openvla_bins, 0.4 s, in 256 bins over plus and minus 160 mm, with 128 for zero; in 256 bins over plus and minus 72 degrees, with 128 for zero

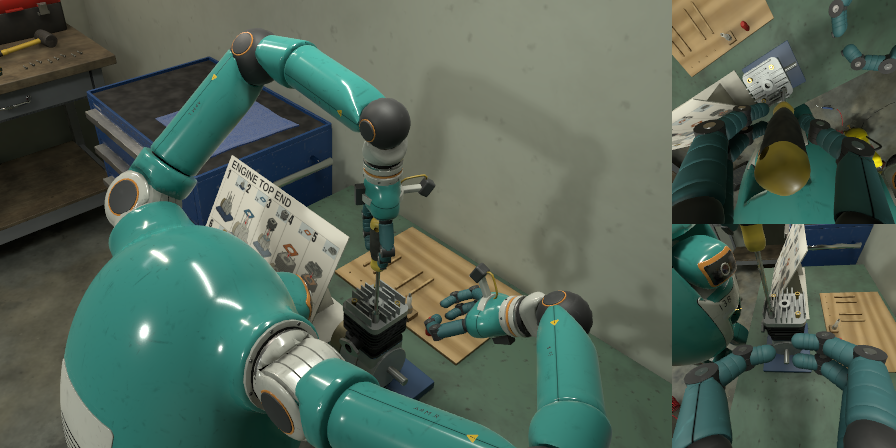R 169 149 1021, -59 10 80, 71 -41 57, 16, tips 0 -17 129, 12 16 130, -12 16 131. L 72 44 1016, 1 80 60, 15 60 -79, 32, tips 0 25 145, 12 -24 147, -12 -24 147. Base. Camera 1017, 0 -80 -60

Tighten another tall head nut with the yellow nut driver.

128 128 128 128 128 128 32 128 128 128 128 128 128 128 128 128 128 128 128 127 61 77 65 128 128 128 128 128 128 128 128 128 128 128 128
